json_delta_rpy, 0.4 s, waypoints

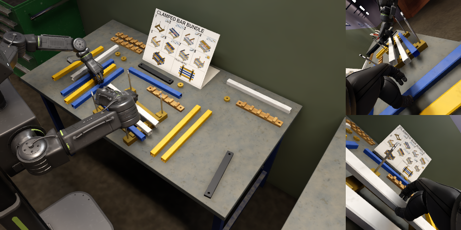R 559 43 83, 25 1 -97, 97 7 25, 20, tips 13 23 104, 20 56 105, 6 56 105, -8 36 47, -18 35 43. L 526 318 60, 0 -1 -100, -20 98 -1, 33, tips 12 -17 104, 19 -62 105, 5 -62 106, -8 -34 55, -18 -33 49. Base. Camera 54 -912 1190, 41 52 -75, 77 -64 -2

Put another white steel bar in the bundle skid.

{"right": {"position": {"x": 0.5, "y": -1.1, "z": -2.8}, "rotation": {"roll": 0.2, "pitch": -0.3, "yaw": 0.1}, "grip": 0.07, "thumb": {"thumb_x": 1.3, "thumb_y": 17.3, "thumb_z": -5.3}, "index": {"index_x": -1.0, "index_y": -7.9, "index_z": -2.1}, "middle": {"middle_x": -0.6, "middle_y": -9.0, "middle_z": -3.4}, "ring": {"ring_x": -0.1, "ring_y": 0.1, "ring_z": -0.2}, "little": {"little_x": 0.2, "little_y": 0.1, "little_z": 0.1}}, "left": {"position": {"x": 0.1, "y": -2.4, "z": 0.3}, "rotation": {"roll": 0.1, "pitch": 0.0, "yaw": 0.0}, "thumb": {"thumb_x": 0.1, "thumb_y": -0.6, "thumb_z": 0.0}, "index": {"index_x": 0.0, "index_y": 0.8, "index_z": 0.0}, "middle": {"middle_x": 0.0, "middle_y": 0.1, "middle_z": 0.0}, "ring": {"ring_x": 0.0, "ring_y": -0.1, "ring_z": -0.6}, "little": {"little_x": 0.2, "little_y": 0.0, "little_z": -0.3}}, "base": {"forward": 0.1, "left": 0.1, "turn_left": 0.0}}
